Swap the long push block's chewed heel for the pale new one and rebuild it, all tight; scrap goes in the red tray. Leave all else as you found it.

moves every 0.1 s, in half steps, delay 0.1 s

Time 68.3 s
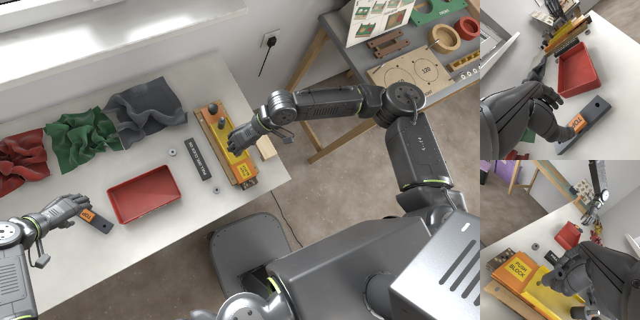C572 R524683313499600500413500450017t513525604i518555605m503555605r490549602l476552592e617628328 L411697262500600500440500420044t513489604i518432605m503433605r490432602l477430592e442623196

R500436500e495464503
R495446511
R489460524
R483484535
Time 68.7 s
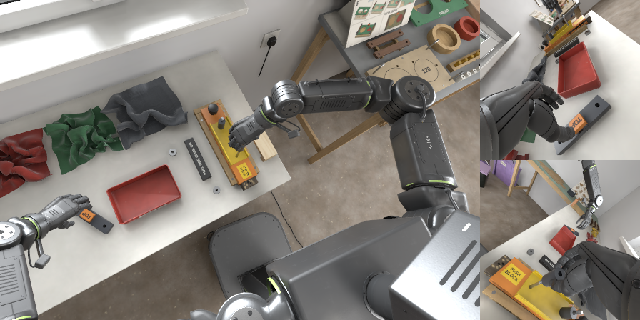C572 R524673313500600500413500450017t513525604i518555605m503555605r490549602l476551592e617622328 L411697262500600500440500420044t513489604i518432605m503433605r490432602l477430592e442622196

R480510539
R486550530
R492582517t500509498i500495499m500496499
R499602506t501510497i500494498e484552494
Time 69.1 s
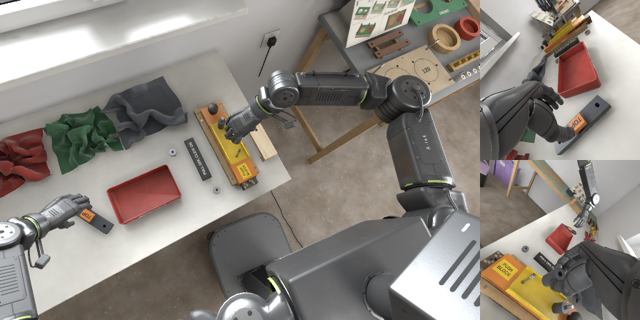C572 R521673319500600500413500450017t513525604i518555605m503555605r490549602l476551592e614624328 L411697262500600500440500420044t513489604i518432605m503433605r490432602l477430592e442623196

R503606501t501511497e486550493
R502592499
R502570499m501495498l500499500
R503544498
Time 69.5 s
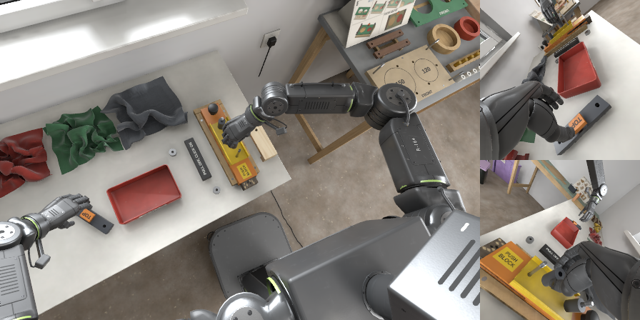C572 R520689320500600500413500450017t512525604i518554605m503555605r490549602l476551592e612631327 L411697262500600500440500420044t513489604i518432605m503433605r490432602l477430592e442623196

hold
R504508499500500500500
hold
hold
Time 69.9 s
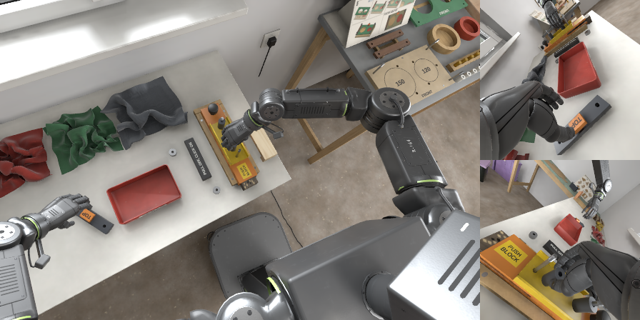C572 R520695320500600500413500450017t513525604i518554605m504555605r490549602l476551592e611634327 L411697262500600500440500420044t513489604i518432605m503433605r490432602l477430592e442623196

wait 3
L504498499
L506496501
hold
hold
